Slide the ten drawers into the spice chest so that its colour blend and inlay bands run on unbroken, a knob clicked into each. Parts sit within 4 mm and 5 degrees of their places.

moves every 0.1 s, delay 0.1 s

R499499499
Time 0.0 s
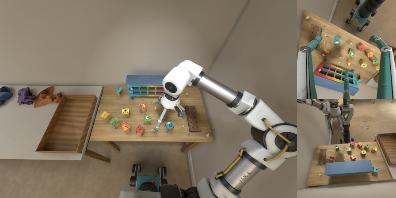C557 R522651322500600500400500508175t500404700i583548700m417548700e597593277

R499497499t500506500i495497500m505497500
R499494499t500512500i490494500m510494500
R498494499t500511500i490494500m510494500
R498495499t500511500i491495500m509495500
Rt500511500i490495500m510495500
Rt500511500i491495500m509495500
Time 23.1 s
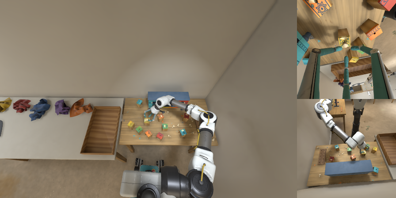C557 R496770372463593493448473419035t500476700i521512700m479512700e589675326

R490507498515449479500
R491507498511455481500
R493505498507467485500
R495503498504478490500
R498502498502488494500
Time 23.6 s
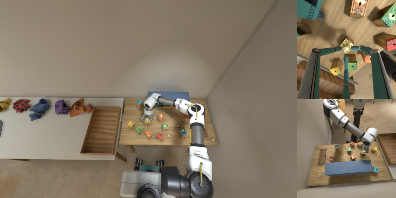C557 R494774372495600499513500401035t500476700i521512700m479512700e571667334

hold
hold
R499499499
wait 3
Rt500506500i495497500m506497500
R498500499t500512500i490494500m511494500
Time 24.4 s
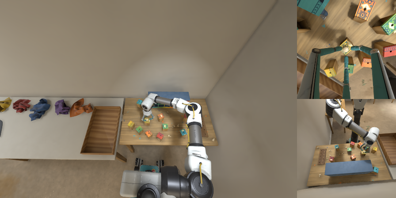C557 R495774372500600501524501403035t500477700i521512700m479511700e568666335

R498501499t500512500i489494500m512494500
R498502499t500505499i493496498m507496498
R498502499t500518493i477487490m523487489
R498502499t500504499i495497499m506497498
R498503499t500513495i483491493m518490492
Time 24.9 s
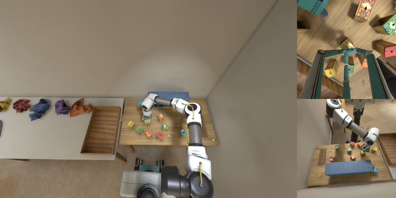C557 R494775372500600500524500403000t500494697i504502697m496502697e567667335

R498503499t500507497i491495496m510495496
R498505499t500497501i501501501m498502501
R499506499t500497502i504502502m496502502
R499507499i503502502
R499508499
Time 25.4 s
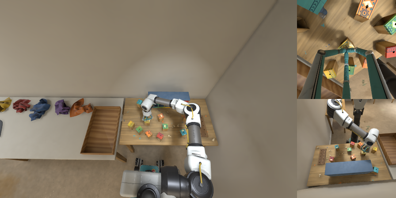C557 R494778372500600500524500403003t500491699i507503699m493504699e566668335

R499508499
R499510499
R499512499m500501501
R499513499i500501501
Rt500503499i496498499m503498499
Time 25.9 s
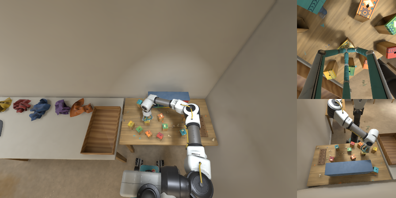C556 R494779373500600501523501403005t500491699i508504699m493504698e566669336

Rt500506498i492496498m507496498
hold
hold
R500501499t500504498i493496498m505496498
R500492499t500496500i501501500m498501500
R499491499t500487501i509506501m490506501
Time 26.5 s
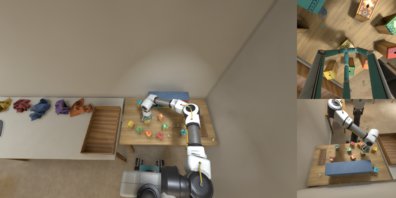C556 R494779373500600501524501403003t500492698i508504698m493504698e565669336

R499491498500501500500t500484502i514508502m486508502
hold
R499497498500502500500
hold
R499499500
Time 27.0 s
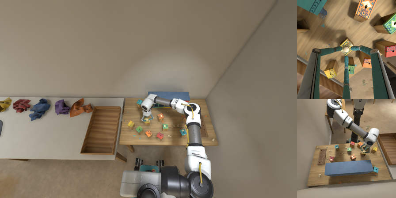C557 R494776372500600500522500402034t500477700i520512700m480511699e567668335

R499500499499501500500
R499501499
R499505499500501500500
R499508499500501500500
R499511499
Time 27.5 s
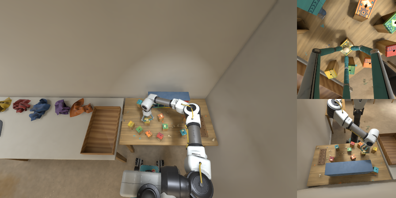C557 R494778372500600500521500402034t500476700i520512700m480512699e566669335

R499512499
hold
hold
R499500499
hold
hold
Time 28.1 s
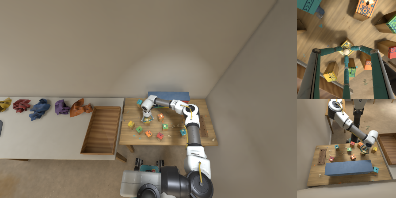C557 R494781372500600499520499402034t500476700i520512700m480512699e566671334

Rt500507500i495497500m505497500
Rt500512500i490494500m510495500
Rt500511500i490494500m510494500
Rt500506498i493496498m507496498
Rt500512495i484491493m515491493
Rt500519491i475486487m525486487
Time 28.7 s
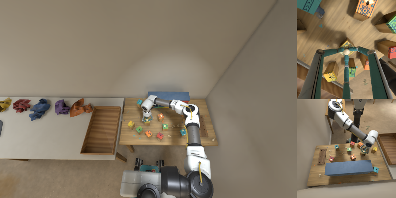C557 R494781372500600499520500402019t500485700i514508701m486508700e566671334

Rt500520492i475486488m525485488
Rm525485488
Rt500518493
hold
R499497499
R499493499
